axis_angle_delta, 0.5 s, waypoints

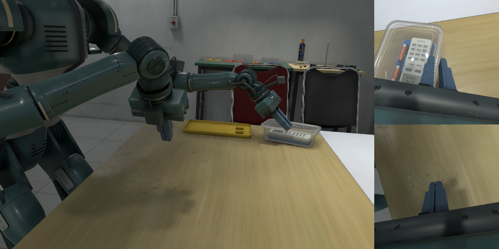R 457 -120 892, -1 53 -85, 100 3 0, 0. L 699 368 820, 72 2 -69, -15 -97 -19, 10. Base. Camera 727 -808 1123, -30 92 -27, 95 32 4

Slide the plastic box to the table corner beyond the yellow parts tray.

right gripper: 0.5
left position: 1.9 7.3 -0.2; rotation: 0.01 0.00 1.00 16.3; gripper: 0.7
base: 0.0 0.0 0.0
